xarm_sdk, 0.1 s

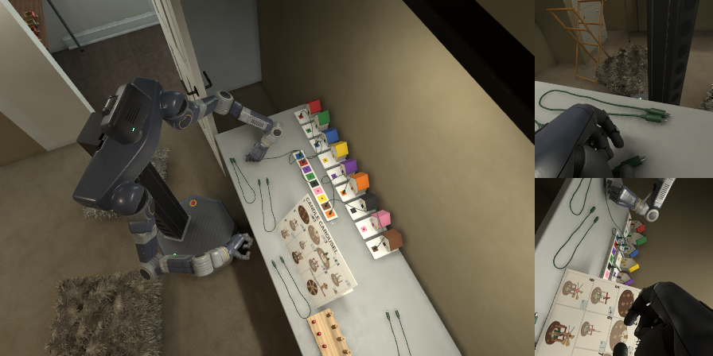R 496 -216 261, 76 7 -65, -9 100 -1, 11, tips 17 28 107, 17 66 108, 7 44 74, -10 40 66, -21 39 59. L 324 337 26, -45 13 -88, 27 96 0, 12, tips 18 -28 106, 18 -65 107, 7 -44 75, -10 -41 66, -21 -39 59. Base. Camera 679 -532 1607, -13 43 -89, 97 23 -3
right.set_servo_cartesian([496.0, -216.1, 261.1, -179.5, 49.8, -174.3])
right.set_gripper_position(101)
right.move_thumb(17.3, 28.4, 106.7)
right.move_index(17.4, 66.0, 108.1)
right.move_middle(6.7, 43.6, 73.9)
right.move_ring(-9.6, 40.3, 66.0)
right.move_little(-21.4, 39.3, 59.5)
left.set_servo_cartesian([323.9, 336.7, 25.9, -179.7, -28.1, 163.9])
left.set_gripper_position(103)
left.move_thumb(17.6, -28.0, 106.3)
left.move_index(17.6, -65.4, 107.4)
left.move_middle(6.5, -44.0, 74.7)
left.move_ring(-10.3, -40.6, 66.0)
left.move_little(-21.3, -39.5, 59.3)
base.move(0.0, 0.0, 0.0)

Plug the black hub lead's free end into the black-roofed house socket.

right.set_servo_cartesian([496.6, -216.5, 260.7, -179.7, 49.8, -174.4])
right.set_gripper_position(104)
right.move_thumb(17.1, 27.6, 106.7)
right.move_index(17.4, 66.4, 107.8)
right.move_middle(6.6, 44.0, 73.3)
right.move_ring(-9.7, 40.4, 65.8)
right.move_little(-20.9, 39.4, 59.3)
left.set_servo_cartesian([318.5, 337.1, 1.6, -179.8, -28.1, 163.9])
left.set_gripper_position(108)
left.move_thumb(17.6, -27.1, 106.2)
left.move_index(17.6, -65.2, 107.4)
left.move_middle(6.5, -43.5, 74.2)
left.move_ring(-10.7, -40.2, 66.2)
left.move_little(-21.6, -39.4, 59.6)
base.move(-0.1, -0.2, 0.0)
